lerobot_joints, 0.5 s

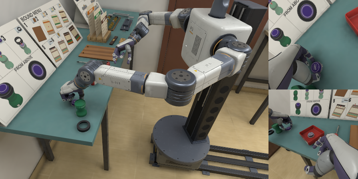R joints 60 59 -69 135 36 -55 110, 486 -85 72, 14 70 -70, 98 -19 0, 38, tips 15 11 124, 15 83 125, 6 43 75, -10 40 66, -21 39 59. L joints 86 28 -91 62 87 -49 3, 737 142 17, 0 0 -100, -86 51 0, 22, tips 15 -21 124, 15 -72 125, 7 -44 74, -10 -40 66, -22 -39 60. Torso joints 606. Base. Camera 650 791 599, -21 -75 -63, -97 22 7
{"right_j1.pos": 59.6, "right_j2.pos": 59.2, "right_j3.pos": -68.8, "right_j4.pos": 134.8, "right_j5.pos": 35.5, "right_j6.pos": -55.4, "right_j7.pos": 109.6, "right_grip.pos": 39, "right_thumb_x.pos": 15.0, "right_thumb_y.pos": 10.7, "right_thumb_z.pos": 124.2, "right_index_x.pos": 15.3, "right_index_y.pos": 83.1, "right_index_z.pos": 125.4, "right_middle_x.pos": 6.3, "right_middle_y.pos": 43.5, "right_middle_z.pos": 74.5, "right_ring_x.pos": -9.8, "right_ring_y.pos": 40.4, "right_ring_z.pos": 66.2, "right_little_x.pos": -21.0, "right_little_y.pos": 38.9, "right_little_z.pos": 59.3, "left_j1.pos": 86.4, "left_j2.pos": 28.2, "left_j3.pos": -91.3, "left_j4.pos": 61.6, "left_j5.pos": 86.8, "left_j6.pos": -48.9, "left_j7.pos": 3.3, "left_grip.pos": 23, "left_thumb_x.pos": 14.8, "left_thumb_y.pos": -21.2, "left_thumb_z.pos": 124.3, "left_index_x.pos": 14.8, "left_index_y.pos": -72.5, "left_index_z.pos": 125.3, "left_middle_x.pos": 6.7, "left_middle_y.pos": -43.6, "left_middle_z.pos": 74.3, "left_ring_x.pos": -9.7, "left_ring_y.pos": -40.5, "left_ring_z.pos": 65.8, "left_little_x.pos": -21.7, "left_little_y.pos": -38.7, "left_little_z.pos": 59.7, "t1.pos": 605.9, "forward.pos": 0.0, "left.pos": 0.0, "turn_left.pos": 0.0}

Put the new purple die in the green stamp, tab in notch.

{"right_j1.pos": 59.6, "right_j2.pos": 59.2, "right_j3.pos": -68.9, "right_j4.pos": 134.8, "right_j5.pos": 35.6, "right_j6.pos": -55.4, "right_j7.pos": 109.6, "right_grip.pos": 39, "right_thumb_x.pos": 15.0, "right_thumb_y.pos": 10.6, "right_thumb_z.pos": 124.2, "right_index_x.pos": 15.2, "right_index_y.pos": 83.3, "right_index_z.pos": 125.4, "right_middle_x.pos": 6.3, "right_middle_y.pos": 43.5, "right_middle_z.pos": 74.7, "right_ring_x.pos": -9.9, "right_ring_y.pos": 40.5, "right_ring_z.pos": 65.6, "right_little_x.pos": -21.5, "right_little_y.pos": 38.9, "right_little_z.pos": 59.4, "left_j1.pos": 86.4, "left_j2.pos": 28.2, "left_j3.pos": -91.3, "left_j4.pos": 61.6, "left_j5.pos": 86.8, "left_j6.pos": -48.9, "left_j7.pos": 3.2, "left_grip.pos": 3, "left_thumb_x.pos": 15.9, "left_thumb_y.pos": -31.7, "left_thumb_z.pos": 122.5, "left_index_x.pos": 16.8, "left_index_y.pos": -60.3, "left_index_z.pos": 123.6, "left_middle_x.pos": 6.7, "left_middle_y.pos": -43.6, "left_middle_z.pos": 72.3, "left_ring_x.pos": -9.7, "left_ring_y.pos": -40.4, "left_ring_z.pos": 64.9, "left_little_x.pos": -20.7, "left_little_y.pos": -39.7, "left_little_z.pos": 57.7, "t1.pos": 605.9, "forward.pos": 0.0, "left.pos": 0.0, "turn_left.pos": 0.0}
